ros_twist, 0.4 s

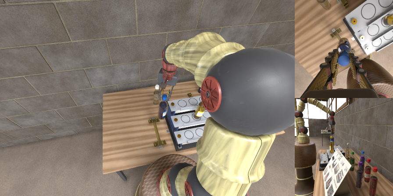R 418 -180 1130, 1 1 -100, -77 -64 -1, 27. Base. Camera 42 152 1716, 55 -32 -77, -50 -87 0

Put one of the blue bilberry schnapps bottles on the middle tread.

twist: {linear: {x: -0.164, y: -0.154, z: 0.030}, angular: {x: 0.00, y: 0.01, z: -1.30}}
gripper: {position: 0.016}
cmd_vel: {linear: {x: 0.000, y: 0.000}, angular: {z: 0.000}}
